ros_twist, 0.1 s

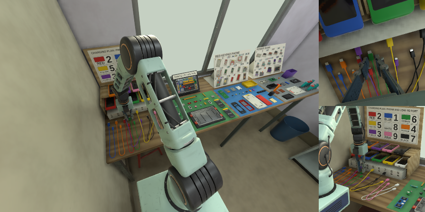R 547 153 36, 8 0 -100, 0 -100 0, 22. Base. Camera -4 110 709, 64 -22 -74, -32 -95 0

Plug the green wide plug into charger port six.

twist: {linear: {x: -0.004, y: 0.011, z: 0.002}, angular: {x: 0.00, y: 0.00, z: 0.00}}
gripper: {position: 0.022}
cmd_vel: {linear: {x: 0.000, y: 0.000}, angular: {z: 0.00}}
